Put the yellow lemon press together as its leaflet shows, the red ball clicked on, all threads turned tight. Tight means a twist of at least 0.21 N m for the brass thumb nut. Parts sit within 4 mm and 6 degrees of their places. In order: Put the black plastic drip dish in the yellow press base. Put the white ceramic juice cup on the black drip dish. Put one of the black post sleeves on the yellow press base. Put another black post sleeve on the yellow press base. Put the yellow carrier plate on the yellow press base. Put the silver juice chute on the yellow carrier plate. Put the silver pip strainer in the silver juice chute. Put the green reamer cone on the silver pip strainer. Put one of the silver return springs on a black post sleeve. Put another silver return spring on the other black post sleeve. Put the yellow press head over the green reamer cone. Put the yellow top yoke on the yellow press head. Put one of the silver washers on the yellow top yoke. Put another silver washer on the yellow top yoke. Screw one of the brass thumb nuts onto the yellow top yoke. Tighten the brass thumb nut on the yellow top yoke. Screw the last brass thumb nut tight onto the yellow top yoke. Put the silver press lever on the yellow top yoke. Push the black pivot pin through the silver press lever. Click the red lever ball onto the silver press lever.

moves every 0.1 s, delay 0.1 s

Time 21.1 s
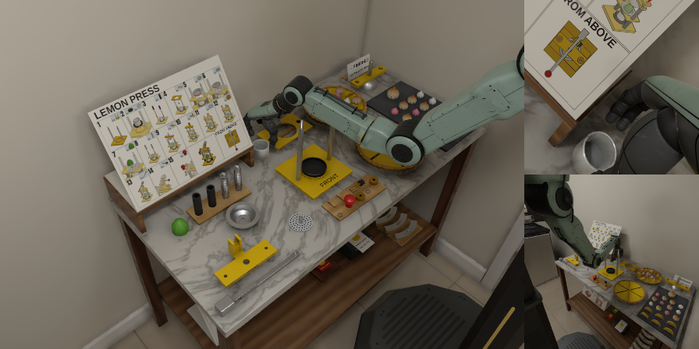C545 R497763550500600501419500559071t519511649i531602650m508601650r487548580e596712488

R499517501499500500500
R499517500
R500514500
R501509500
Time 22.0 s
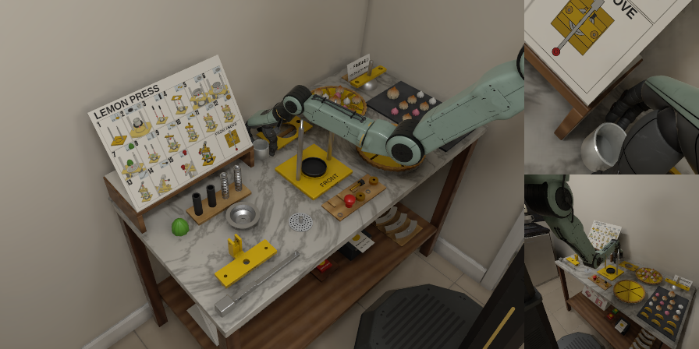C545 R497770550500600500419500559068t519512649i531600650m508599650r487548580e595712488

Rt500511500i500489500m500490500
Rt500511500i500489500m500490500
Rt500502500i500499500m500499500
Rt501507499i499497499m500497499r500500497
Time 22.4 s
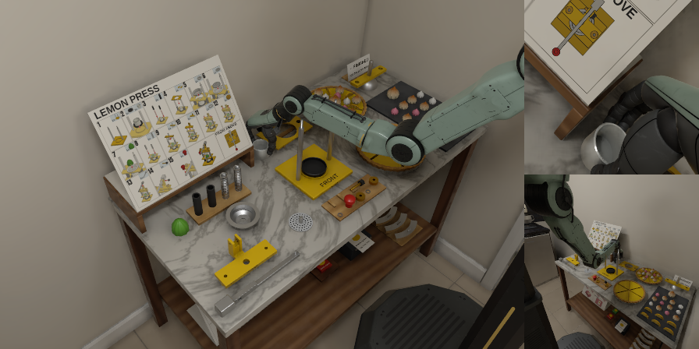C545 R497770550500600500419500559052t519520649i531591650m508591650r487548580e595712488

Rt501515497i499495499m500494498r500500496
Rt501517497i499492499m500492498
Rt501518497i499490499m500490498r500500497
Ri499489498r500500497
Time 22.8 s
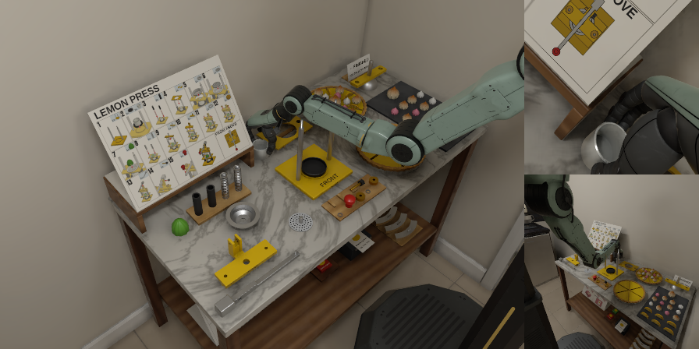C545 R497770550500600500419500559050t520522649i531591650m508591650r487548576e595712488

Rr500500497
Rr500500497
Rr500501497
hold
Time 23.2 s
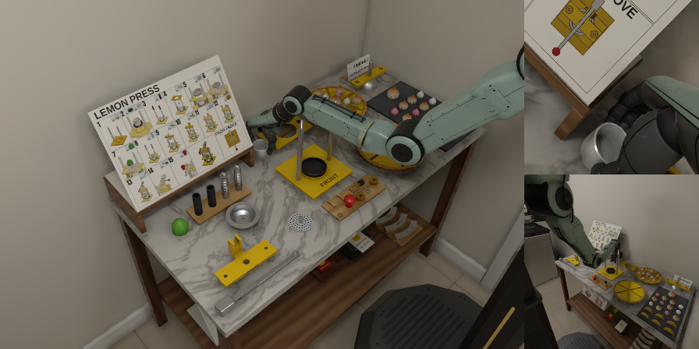C545 R497770550500600500419500559049t520522649i531590650m508590650r487549572e595712488

R500499500i499491499r500501497
R500493500
R500485500
R500475500r500502498
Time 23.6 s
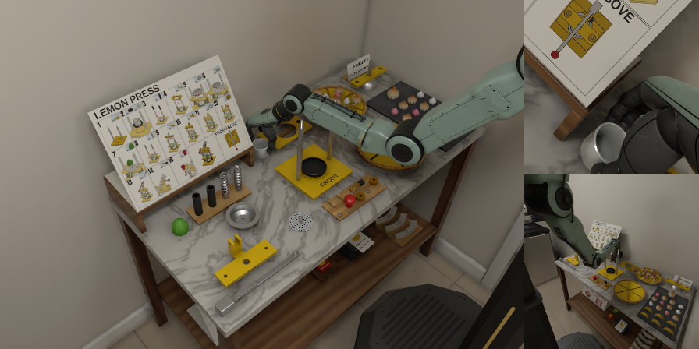C545 R497767550500600500419500559050t520522649i531591650m508590650r487550569e596712488

R501468499
R508465495
R518467489
R530474482499500498500
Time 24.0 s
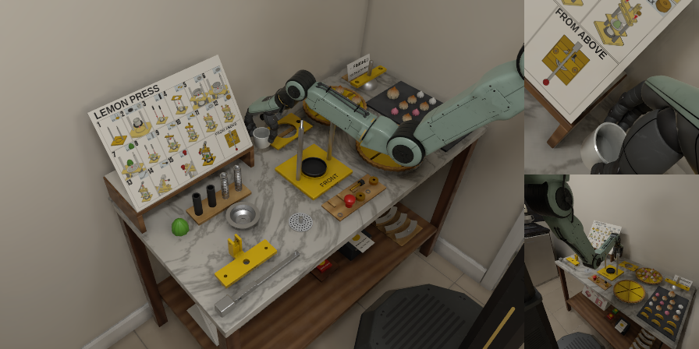C545 R501753548499600500419500559050t520522649i531591650m508590650r487552567e598714486

R540483476498500497500
R545492474
R546498475498500498500
R546507476
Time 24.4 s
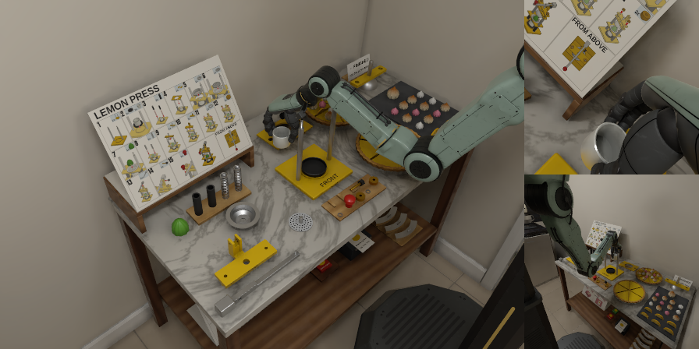C545 R519748537501600499419502559050t520522649i531591650m508590650r487552567e611722478

R545516479500500499500
R540523483501500500500
R533524487500500501500
R523520491500500501500
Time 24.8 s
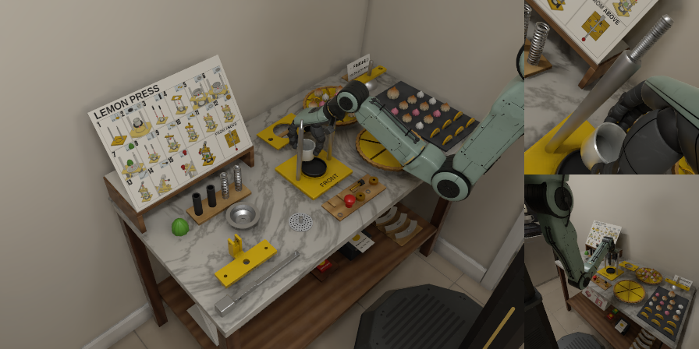C545 R536756529500600500419500559050t520522649i531591650m508590650r487552567e628727467

R514514495
R507507498
hold
hold
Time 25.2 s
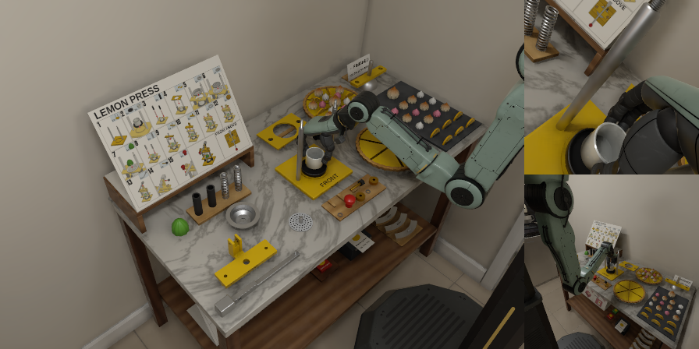C545 R540760528500600500419500559050t520522649i531591650m508590650r487552567e632728464

hold
R500501500
R500502500
R500503500t500518497
R500504500
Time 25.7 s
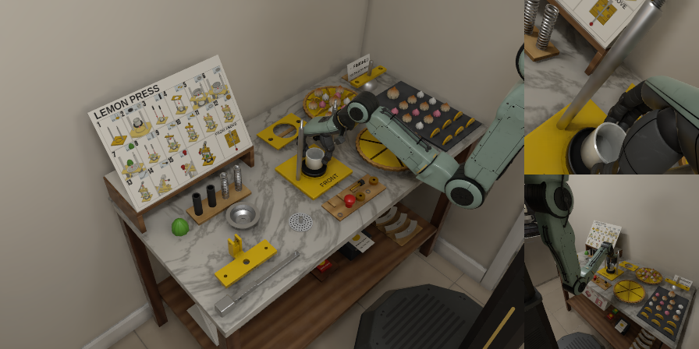C545 R540761528500600500419500559050t520522649i531591650m508590650r487552567e632728464

R500504500
R500503500
R500503500
R500503500
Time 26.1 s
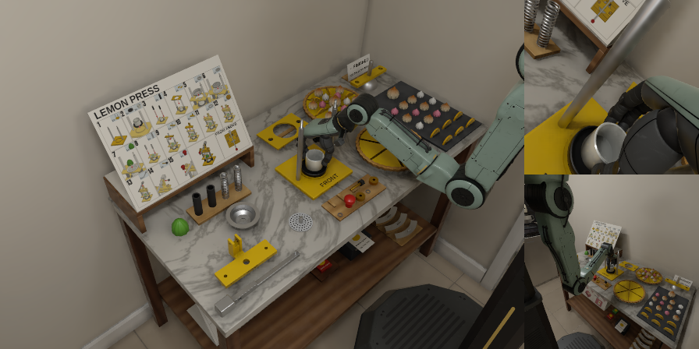C545 R540762528500600500419500559050t519522649i531591650m508591650r487552567e633728463

R500503500
R501503500
R501504500
R500504500501499501500
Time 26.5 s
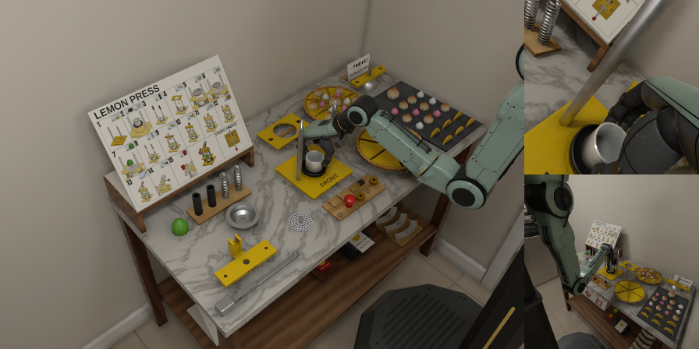C545 R540764528500600500419500559050t519522649i531591650m508591650r487552567e633728463

hold
R500501500500500500500
hold
hold
Rt501513498i500493499m499492498
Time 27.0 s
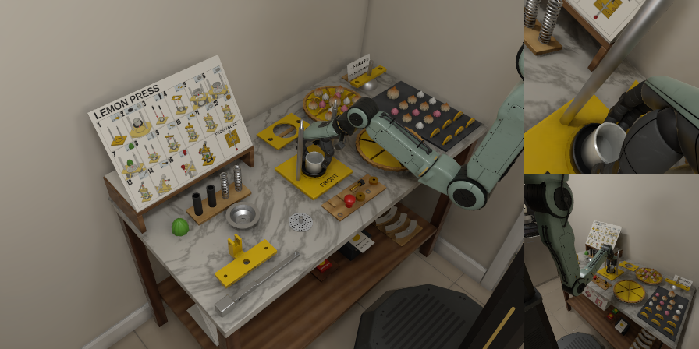C545 R540765528500600500419500559052t519520649i531592650m508592650r487552567e634728463

Rt500504500i500498500m500497500
Rt500499500i500501500m500501500
hold
Ri500501500m500501500
Rt500499500i500501500m500501500
Rt500497500i500503500m500503500
Rt500493500i500507500m500507500r500499503
Ri500506500m500506500r500498506
Rt500497500i500503500m500503500r500499506
Rr500499507
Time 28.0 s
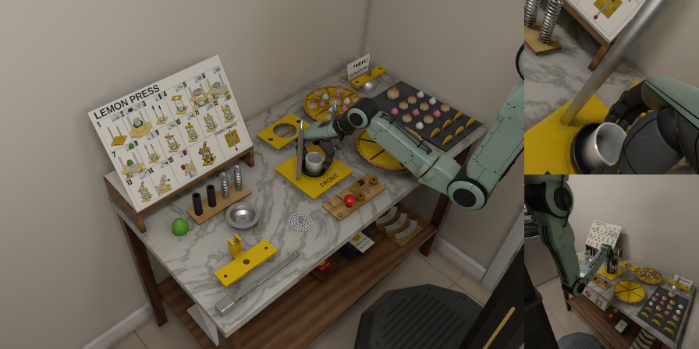C545 R540765528500600500419500559066t519514649i531598650m508599650r487550571e634728463

Rr500499506
Rr500498505
Rr500499503
hold
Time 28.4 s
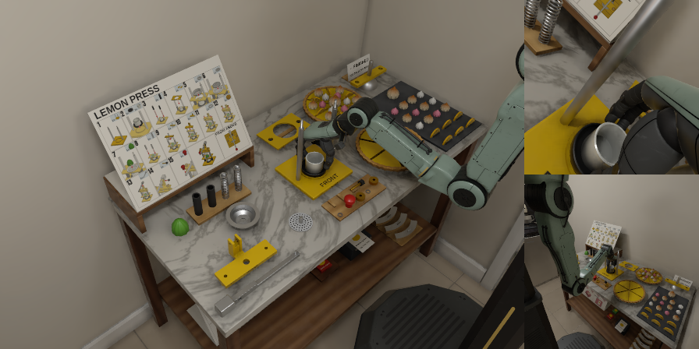C545 R540765528500600500419500559065t519514649i531598650m508598650r487548579e634728463

hold
R500493500
R501486499
R503477493499501500500
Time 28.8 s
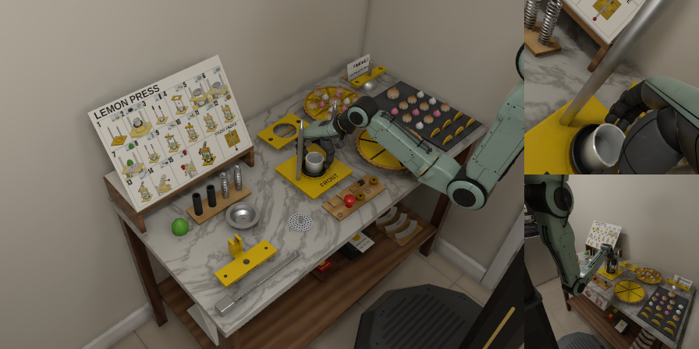C545 R540762528500600500419500559065t519514649i531598650m508598650r487548579e633728463

R507472483499502500500t501502500i500498500m500498500
R513475470498504500500t501505500i500495500m500494500
R517481459496506501500t500508500i500492500m500491500
R515482454495507502500t500510500i500490500m500490500
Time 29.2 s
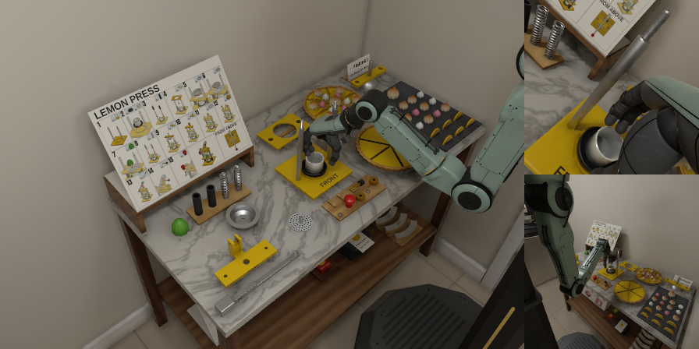C545 R545751516498600497423500564056t520518649i531594650m508593650r487548579e638729459

R508482454495509502500t500511500i500489500m500494500
R492483458494511503500i500494500m500494500
R476485462493513504500t500503500i500496500m500495500
R463486470493515505500t500499500m500499500
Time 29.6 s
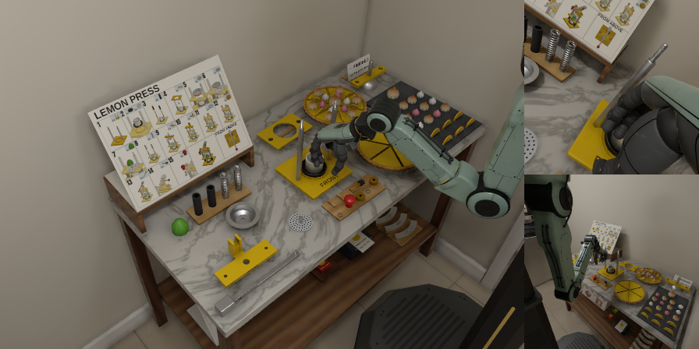C545 R542743497492599491435501576037t520528649i531584650m508584650r487548579e640729457

R456489477493515506500t500505499i500496499m500497499r500500499
R452490482494514507500t500501500i500499500m500499500r500500501
R451492485494513506500t500503499i500498499m500497499r499500500
R451494488495512506500t500499500i500501500m500501500r500500501
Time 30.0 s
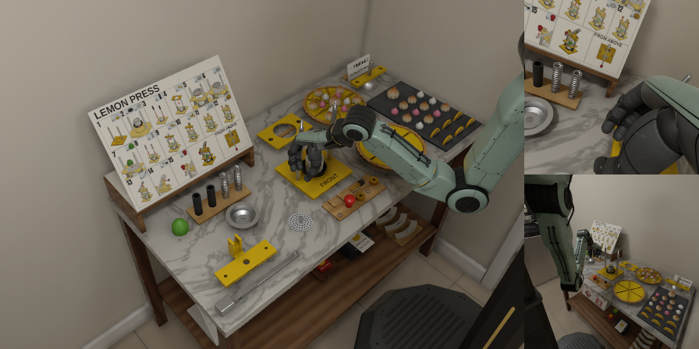C545 R521739488480597485453504588033t520530649i531582650m508582650r487548580e624727459

R451497490496511506500m500501500
R450500492497509505500
R449502493498508505500
R449504494499507504500
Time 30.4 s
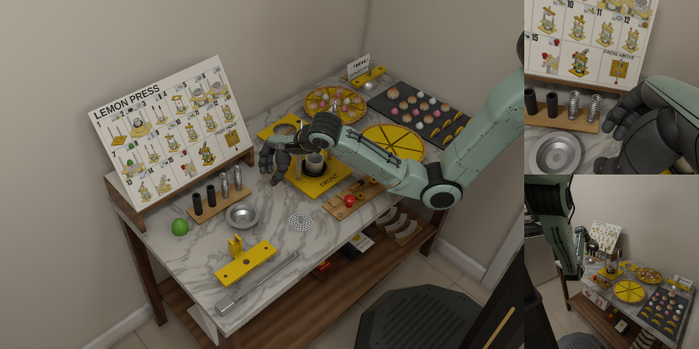C545 R499739485471594484466505594034t520530648i531582650m508583650r487548580e606723459

R450506495500506504500
R450509497501505503500
R450511498501504503500
R452511499501503503500
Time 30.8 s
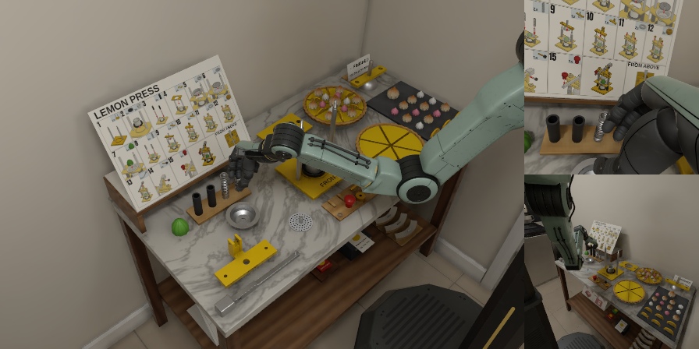C545 R476742483466593487474504596034t520529648i531582650m508583650r487548580e590715459

R455512500502502502500
R458513501
R462512501502501501500
R471509501
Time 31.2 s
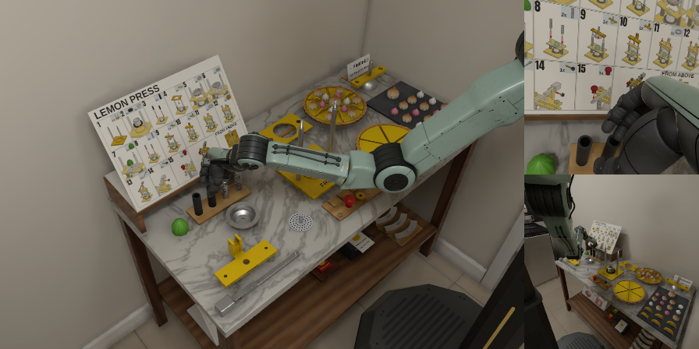C545 R457748483465593490476502597034t520529648i531582650m508583650r487548580e574703458

R481506501501500502500
R490504501
hold
hold
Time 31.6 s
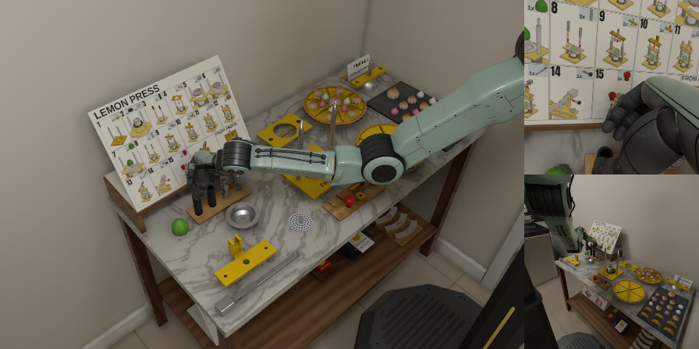C545 R451749483463593491476500597034t520529648i531582650m508583650r487548580e569699458

hold
R500506501501500500500
R500511501
R501516500
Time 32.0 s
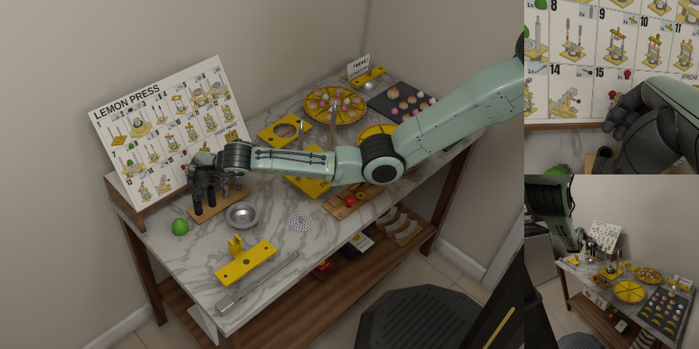C545 R451752484463593491476500597034t520529648i531582650m508583650r487548580e569699458

R501518500
R501516500
R500512500
R500506500
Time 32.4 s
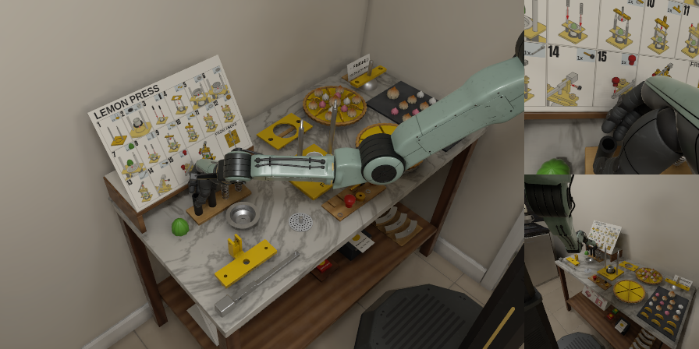C545 R451759484463593491476500597034t520529648i531582650m508583650r487548580e569699458

hold
hold
R500500500500500499500t500501500i500499500m500499500
Rt500504500i500496500m500495500
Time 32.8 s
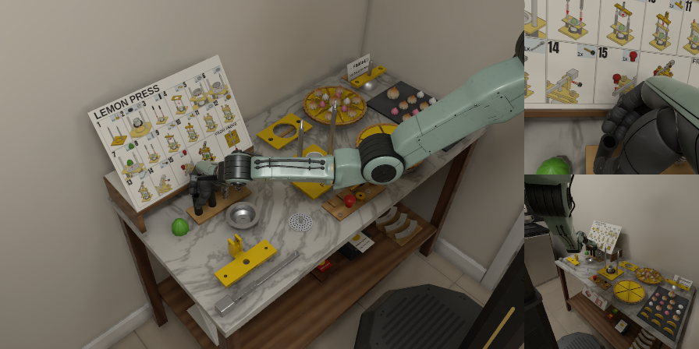C545 R452759484464593492476500597034t520530648i531582650m508583650r487548580e569698458

R500500500t500508500i500492500m500492500
Rt500510500i500490500m500489500
Rt500501500i499500500m500499500
Rt500506498i499498499m500498498r500500498
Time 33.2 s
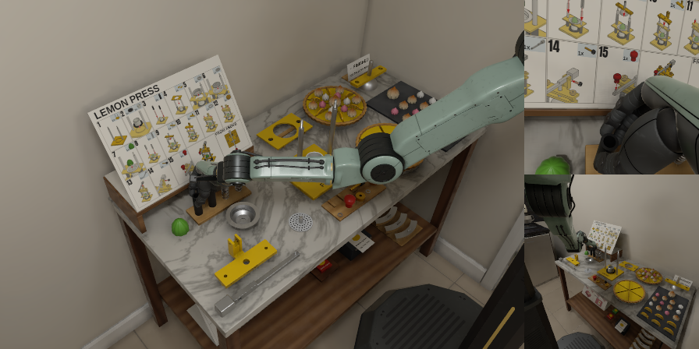C545 R452759484464593492476500597019t520536649i531575650m508575650r487548580e569698458

Rt501513496i499496498m500496497r500500496
Rt501516495i499492498m499493497
Rr500500496
Ri499492498m499492498r500500497
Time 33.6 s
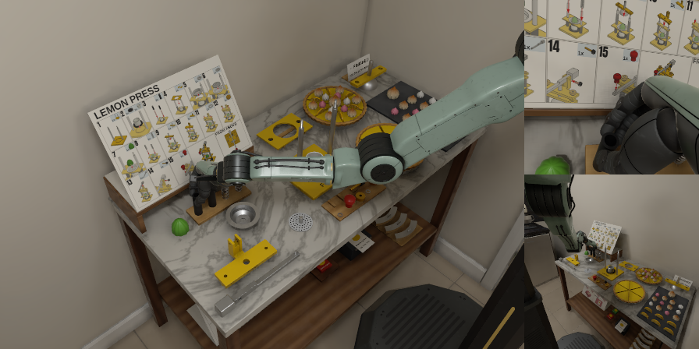C545 R452759484464593492476500597016t520539647i530575649m508575649r487548576e569698458

Rr500500497
Rr500500497
Rr500501497
hold
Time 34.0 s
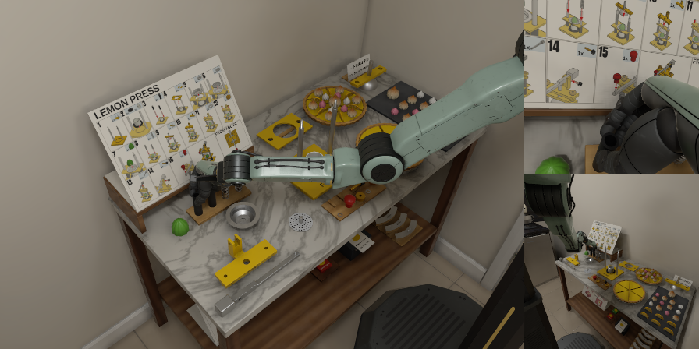C545 R452759484464593492476500597016t520539648i531574649m507574649r487549572e569698458

Rr500501497
hold
hold
Rr500501498
hold
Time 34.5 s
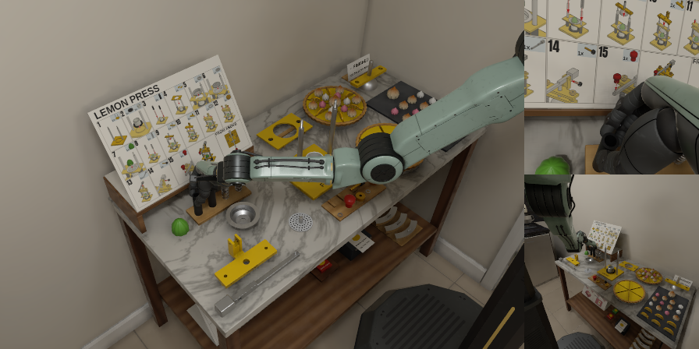C545 R452759484464593492476500597016t520539648i531574649m507574649r487551567e569698458

R500499500
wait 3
R500498500
R500493500e501493500
R500485500e500485500
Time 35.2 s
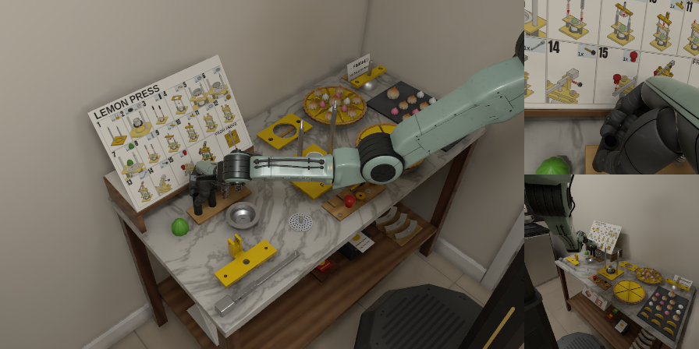C545 R451759484464593492476500597016t520539648i531574649m507574649r487551567e569697458

R500478500e501481500
R500475500e501481500
R500478500e501482500
R500482500e501482500
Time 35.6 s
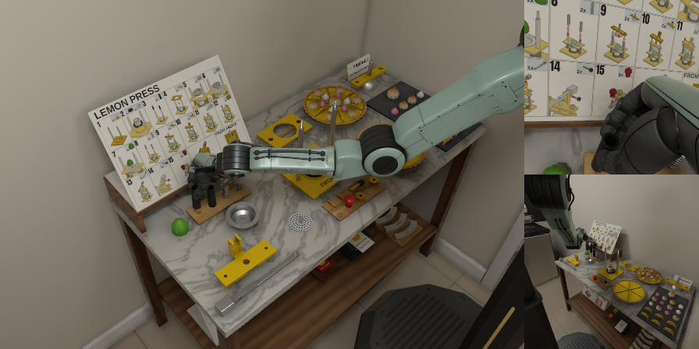C545 R451748484464593492476500597016t520539648i531574649m507574649r487551567e569689458

R500483500e501482500
R500482500e501482500
R500481500e501482500
R500481500e501482500
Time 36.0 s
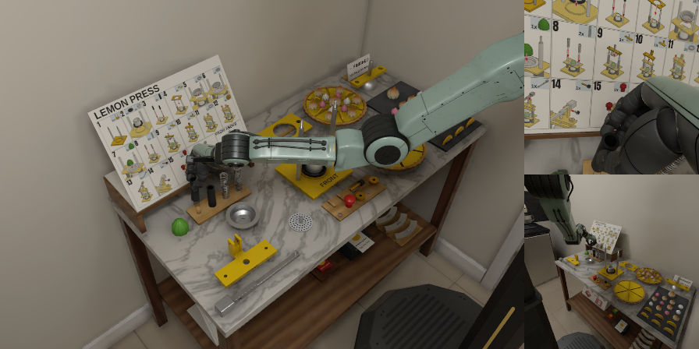C545 R451740484464593492476500597016t520539648i531574649m507574649r487551567e569681458

R500483500t500513497r499501500e501482500
R500483500e501482500
R500485500e501482500
R500492500t500515496i499491498m500492497e500485500
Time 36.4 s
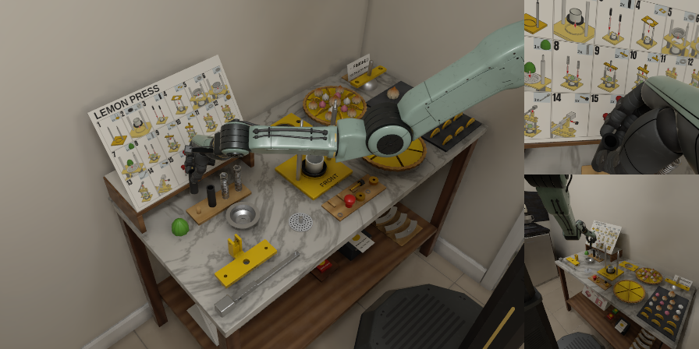C545 R451733484464593491476500597016t520539648i531574649m507574649r486552567e569673458

Re500492500
hold
R500499500
hold
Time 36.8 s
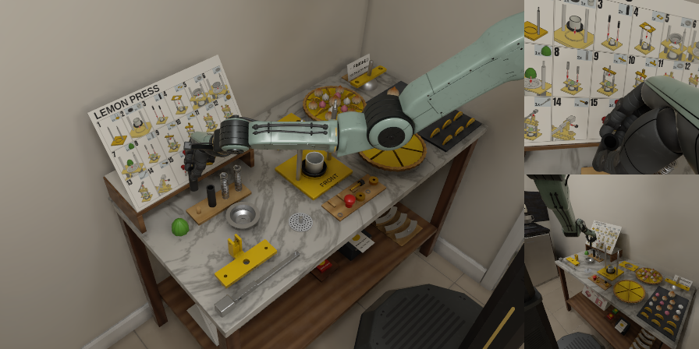C545 R451732484464593491476500597016t519538648i531573650m508573649r486552567e569671458

hold
R504498502
R510496505501500500500
R519493510502500501500
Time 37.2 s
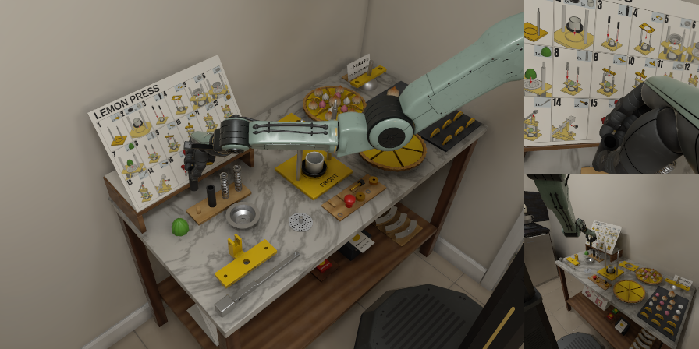C545 R452732484464593492476500597016t519538648i531573650m508573649r486552567e571673458

R527490515503501501500
R534488518503502500500
R539486520504501500500
R541486522504501501500
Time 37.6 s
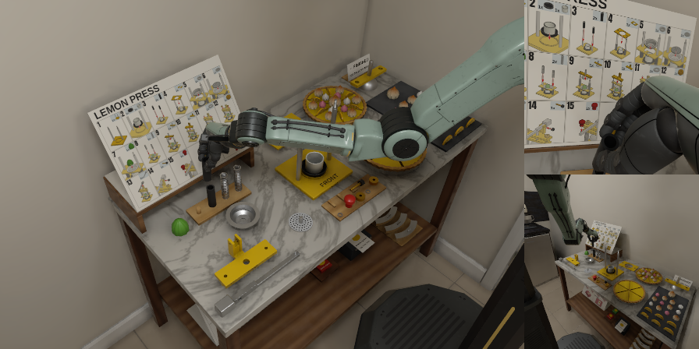C545 R465727491463593496478495597016t519538648i531573650m508573649r486552567e585685460

R542485523504502501500
R543484523504502500500
R543484523504502500500
R543485523504502500500
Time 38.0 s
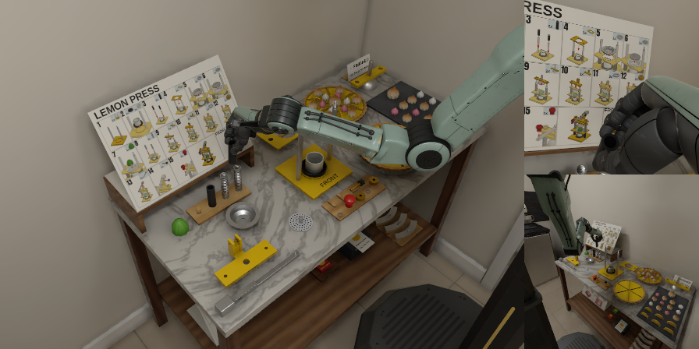C545 R484720501462592503480489597016t519538648i531573650m508573649r486552567e601693461

R543485524505502500500
R543485524505501500500
R543485524504501500500
R543484523503501500500
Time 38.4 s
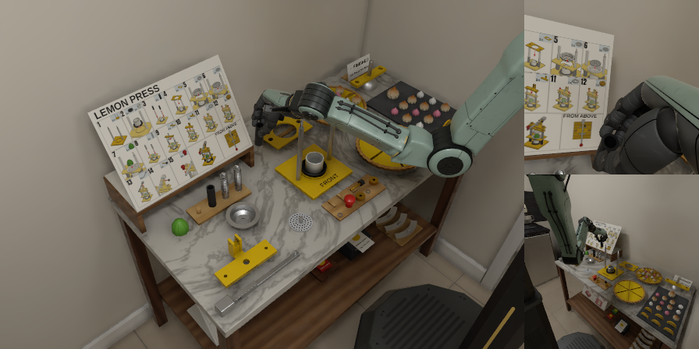C545 R503713511461592509482483597016t519538648i531573650m508573649r486552567e615698462

R543484523502501499500
R543484524
R542483524501501499500
R542483524500500498500t502516495i498492497m500493497
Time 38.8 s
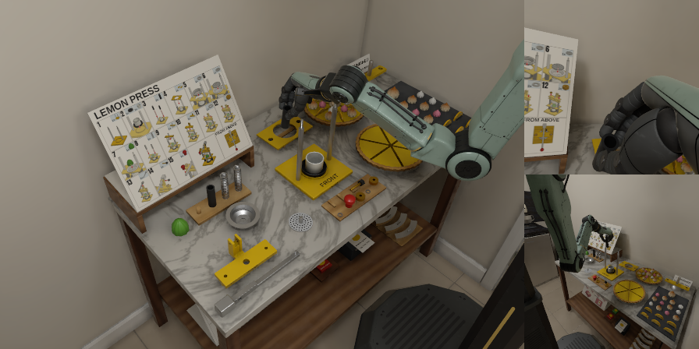C545 R524705523462592512483480597016t519538648i531573650m508573649r486552567e626701462

R542482524498499498500
R542481524495499497500
R541481524493498496500
R537482523492497496500
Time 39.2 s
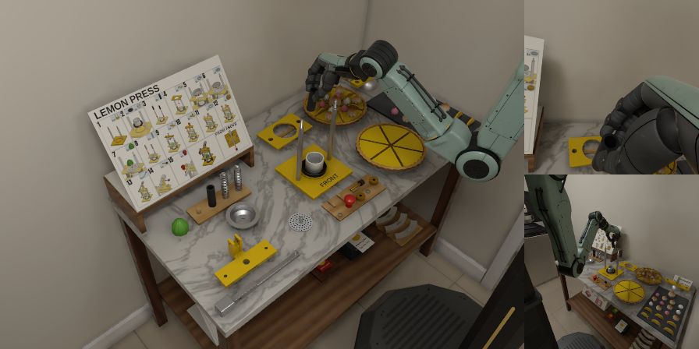C545 R540698531464593506480486597016t519538648i530573650m508573649r486552567e630701464

R533484521492497497500
R525493515494498497500
R514504508497499498500
R505507503
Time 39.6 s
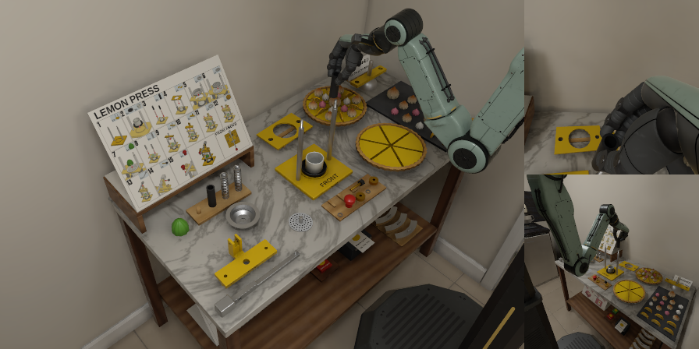C545 R554694539468594495476497597016t519538648i530573650m508573649r486552567e629701469

R501503501500500499500
hold
hold
hold
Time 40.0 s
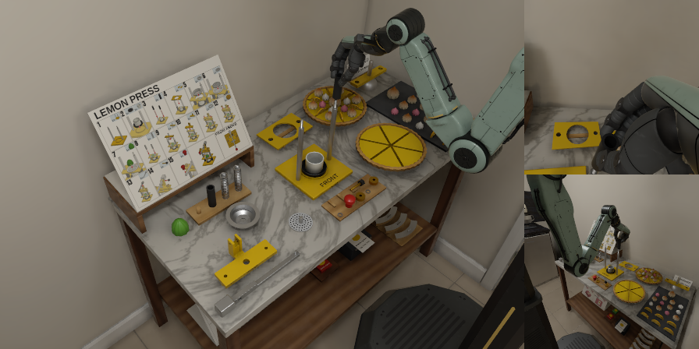C545 R554695539468595495476497597016t519538648i530573650m508573649r486552567e629701469

R500500500
hold
R499501500499501499500
R499502501498501499500
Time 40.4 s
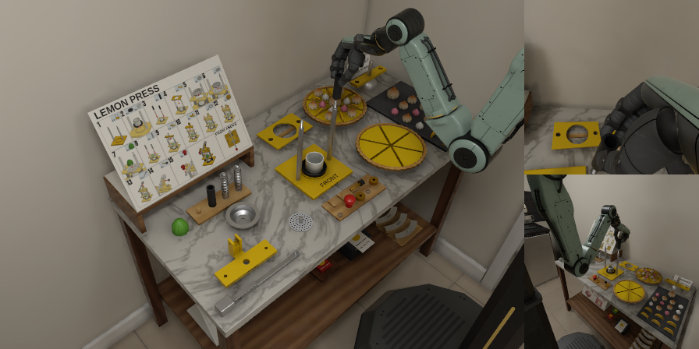C545 R554695539469595494477499597016t519538648i530573650m508573649r486552567e629700469

R499504501
R500505500
R500505500
R500505500
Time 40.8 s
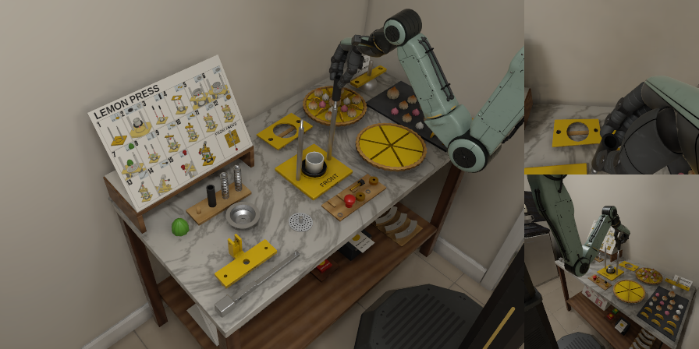C545 R554697539469595493477499597016t519538648i530573650m508573649r486552567e629701469

R500505500
R500505500
R500505500
R500505500
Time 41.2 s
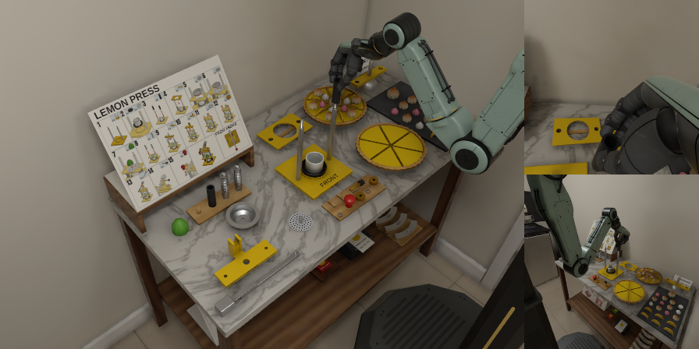C545 R554700539469595493477499597016t520538648i530573650m508573649r486552567e630701468

R501505500
R501506500
R500506500
R500505500
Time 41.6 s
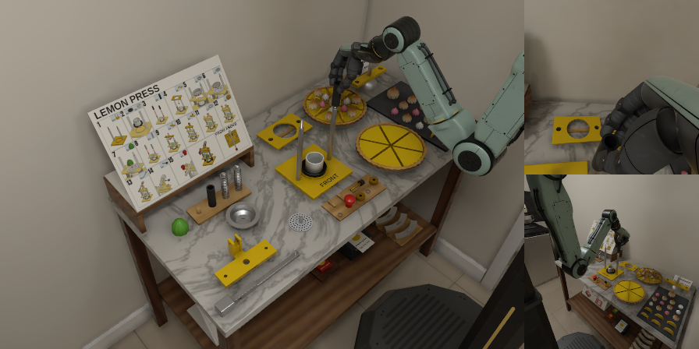C545 R554702539469595493477499597016t519538648i530573650m508573649r486552567e632701466

R500505500
R500505500
R500505500
R500505500
